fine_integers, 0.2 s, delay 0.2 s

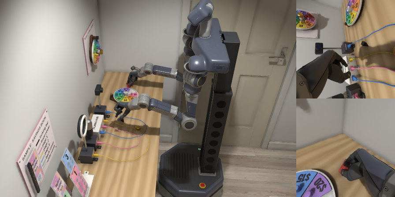R 512 -276 826, 42 21 -88, 45 -89 0, 4, tips 15 33 124, 16 60 125, 7 44 74, -10 40 66, -21 39 59. L 518 209 916, 56 32 -77, -50 87 0, 8, tips 15 -30 124, 15 -63 126, 7 -44 74, -10 -40 66, -22 -40 59. Base. Camera 242 1578 2148, 5 -79 -62, -100 -7 1
51154,-27623,82647,-28632,-6818,-7171,447,1505,3281,12391,1560,6046,12527,662,4410,7411,-1012,3981,6618,-2138,3915,5929,51779,20883,91650,-6379,23720,2273,829,1505,-3024,12405,1505,-6338,12593,666,-4366,7440,-993,-4047,6578,-2157,-3955,5909,0,0,0

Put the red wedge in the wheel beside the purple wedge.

51114,-27606,82934,-28680,-6696,-7168,169,1476,3436,12395,1561,5648,12525,658,4429,7386,-1021,4018,6534,-2109,3908,5935,51764,20877,91656,-6379,23721,2271,799,1457,-3077,12406,1479,-6320,12585,663,-4370,7454,-994,-4049,6594,-2130,-3945,5837,-7,23,0
